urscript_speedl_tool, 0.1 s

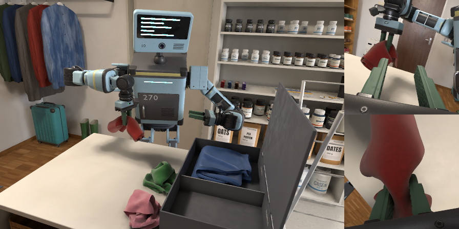R -217 446 1071, 0 100 0, -53 0 -84, 21. L 114 403 1108, -99 -14 5, 6 -1 100, 40. Base. Camera 1467, 1 35 94, 100 -4 0

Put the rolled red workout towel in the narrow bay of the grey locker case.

speedl(in_tool([0.000, 0.000, 0.000, 0.00, 0.00, 0.00]), a=5) # right
rq_move(213) # right
speedl(in_tool([0.000, 0.000, 0.000, 0.00, 0.00, 0.00]), a=5) # left
rq_move(163) # left
set_base([0.008, 0.017, 0.05])
